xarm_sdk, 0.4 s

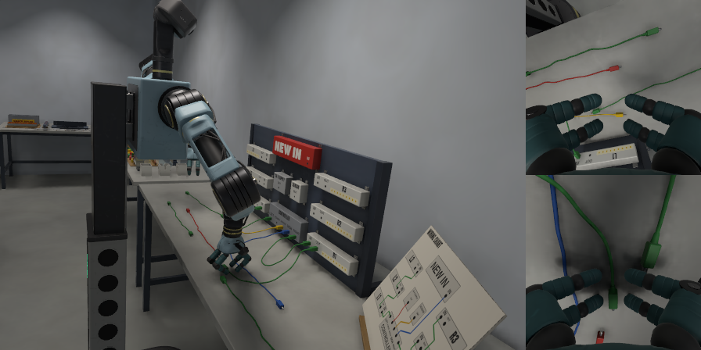R 244 -190 2, 0 3 -100, -99 -15 0, 24, tips 19 -20 109, 19 20 109, -19 21 110, -19 -20 109. L 284 407 172, 2 -1 -100, 29 96 -1, 24, tips 19 20 109, 19 -20 109, -19 -20 109, -19 20 109. Base. Camera -184 -1214 589, 44 87 -22, 90 -43 9
right.set_servo_cartesian([244.1, -189.5, 2.0, -179.8, 1.5, -81.1])
right.set_gripper_position(183)
right.move_thumb(18.6, -20.2, 109.2)
right.move_index(18.6, 20.0, 109.0)
right.move_middle(-18.6, 20.9, 109.6)
right.move_ring(-18.6, -20.4, 109.0)
left.set_servo_cartesian([283.9, 406.7, 172.4, -179.7, 1.5, 163.2])
left.set_gripper_position(186)
left.move_thumb(18.6, 20.2, 109.0)
left.move_index(18.6, -20.4, 108.8)
left.move_middle(-18.6, -20.4, 108.9)
left.move_ring(-18.6, 20.4, 109.0)
base.move(0.0, 0.0, 0.0)

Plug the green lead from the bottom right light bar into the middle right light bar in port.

right.set_servo_cartesian([244.0, -190.0, -8.0, -179.7, 1.4, -81.1])
right.set_gripper_position(184)
right.move_thumb(18.6, -20.2, 109.6)
right.move_index(18.6, 19.9, 109.0)
right.move_middle(-18.6, 20.7, 109.4)
right.move_ring(-18.6, -20.3, 109.1)
left.set_servo_cartesian([283.8, 406.7, 172.4, -179.7, 1.5, 163.2])
left.set_gripper_position(184)
left.move_thumb(18.6, 20.0, 109.0)
left.move_index(18.6, -20.6, 109.0)
left.move_middle(-18.6, -21.0, 109.1)
left.move_ring(-18.6, 21.0, 108.9)
base.move(0.2, 0.0, 0.0)
